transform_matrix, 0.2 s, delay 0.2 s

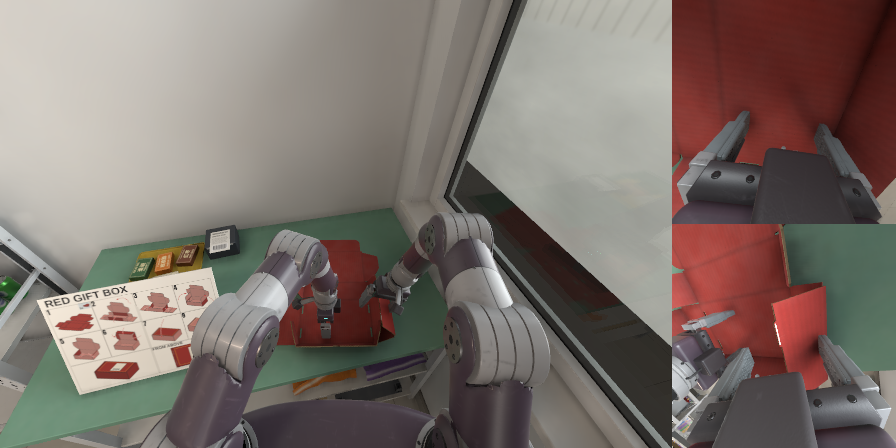R 456 -129 97, 0 34 -94, 2 -94 -34, 94. L 444 34 15, 0 0 -100, -100 1 0, 93. Base. Camera 22 -1 871, 72 1 -69, 1 -100 0
right matrix: 1.000 0.017 -0.004 0.456 0.017 -0.942 0.335 -0.129 0.002 -0.335 -0.942 0.097; gripper: 0.094
left matrix: -0.007 -1.000 0.000 0.444 -1.000 0.007 -0.001 0.034 0.001 0.000 -1.000 0.015; gripper: 0.093
base: 0.000 0.000 0.000

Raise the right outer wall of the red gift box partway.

right matrix: 1.000 0.016 -0.005 0.456 0.017 -0.939 0.344 -0.088 0.001 -0.344 -0.939 0.107; gripper: 0.084
left matrix: -0.007 -1.000 -0.005 0.443 -1.000 0.007 -0.004 0.034 0.004 0.005 -1.000 0.007; gripper: 0.094
